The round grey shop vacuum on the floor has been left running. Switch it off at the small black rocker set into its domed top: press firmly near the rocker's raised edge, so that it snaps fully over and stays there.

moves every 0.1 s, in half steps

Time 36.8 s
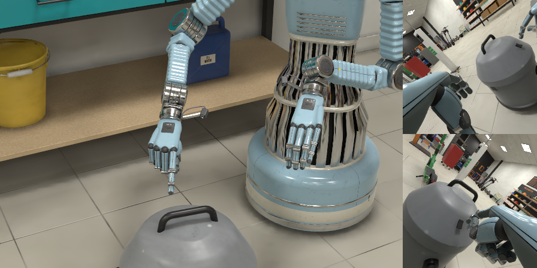C529 R477753633498599487486487402000t534619585i532667627m506562569r491558563l479557557e489687746 L564738641500600500531500595108t516477626i525345627m506345627r489344622l472344603e644709708

Re500498500
hold
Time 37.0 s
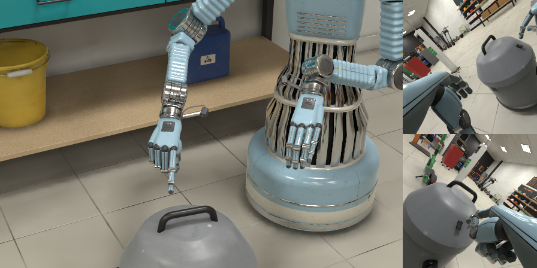C529 R477752633498599487486486402000t534619585i532667627m506562569r491558563l479557557e489687746 L564737641500600500531500595108t516477626i525345627m506345627r489344622l472344603e644709707

hold
R502514492497500501500
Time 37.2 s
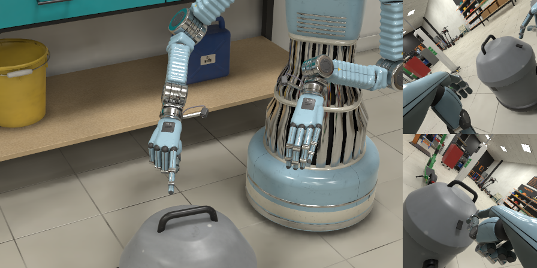C529 R477752633498599487486487402000t534619585i532667627m506562569r491558563l479557557e489687746 L564737641500600500531500595108t516477626i525345627m506345627r489344622l472344603e644709707

R504526481
R504532477500502500500
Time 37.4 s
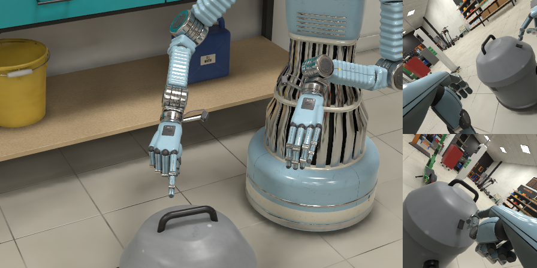C529 R478755631498599485487485402000t534619585i532667627m506562569r491558563l479557557e490688743 L564737641500600500531500595108t516477626i525345627m506345627r489344622l472344603e644709707

R505528480
R505524484
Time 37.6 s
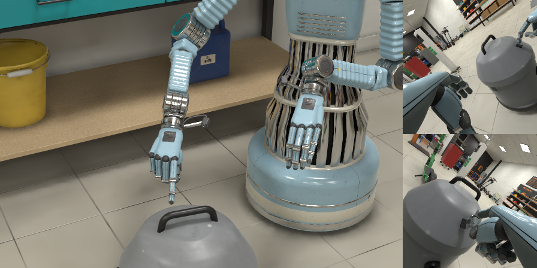C529 R478758628498599486486486402000t534619585i532667627m506562569r491558563l479557557e491689740 L564737641500600500531500595108t516477626i525345627m506345627r489344622l472344603e644709707

R503520490
R503520495
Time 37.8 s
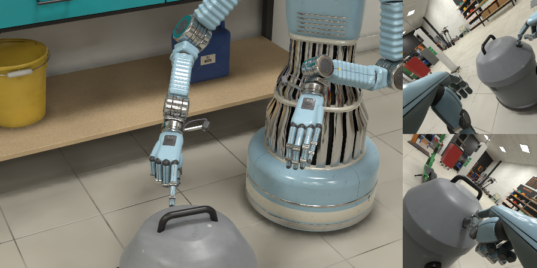C529 R478760627498599485486485402000t534619585i532666627m506562569r491558563l479557557e492690738 L564737641500600500531500595108t516477626i525345627m506345627r489344622l472344603e644709707

R505522496
R502520497 L500502500
